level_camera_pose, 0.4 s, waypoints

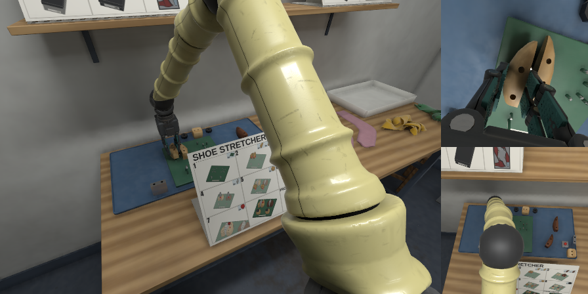R -211 563 685, 1 100 0, 90 -1 43, 30. Base. Head -31 39. Camera 639, 0 63 77, 100 0 0
R447641421501600500590499543030 B500500500 E500500

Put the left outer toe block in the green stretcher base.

R447644421500600500590500543001 E502500
